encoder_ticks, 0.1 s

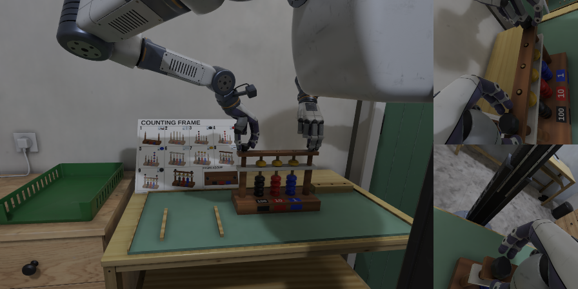R joints 79 29 -100 83 117 -88 -115, 451 -116 226, 0 0 -100, -97 26 0, 38, tips 15 20 124, 24 73 125, 6 73 125, -10 41 66, -22 39 59. L joints 74 53 -100 119 58 -40 20, 450 110 226, -1 0 -100, -56 83 1, 38, tips 15 -20 124, 24 -73 125, 6 -73 125, -10 -41 65, -22 -39 59. Torso joints 876. Base. Camera -254 295 411, 96 -13 -25, -13 -99 2
2944,2378,910,2995,3377,1051,744,38,15,20,124,24,73,125,6,73,125,-10,41,66,-22,39,59,2891,2653,905,3400,2708,1598,2279,38,15,-20,124,24,-73,125,6,-73,125,-10,-41,65,-22,-39,59,876,0,0,2048

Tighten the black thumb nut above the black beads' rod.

2959,2316,883,2974,3326,953,567,38,15,20,124,24,73,125,6,74,125,-10,41,66,-22,39,58,2740,2638,1052,3465,2455,1397,2619,38,15,-20,124,24,-74,125,6,-74,125,-10,-41,65,-21,-39,59,877,0,0,2048
